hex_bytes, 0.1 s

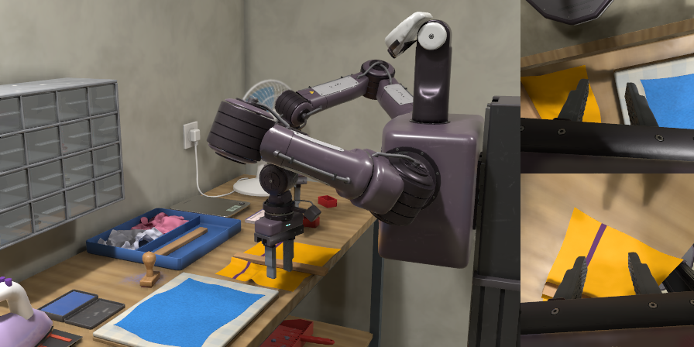R 64 484 1557, 0 100 0, 100 0 9, 49. L 38 521 1232, 1 100 0, -68 0 -73, 44. Base. Camera 1405, 0 24 97, 100 1 0

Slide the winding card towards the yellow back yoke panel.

7A07C981C7FD80074F8DA8008008008008008009A7800800800
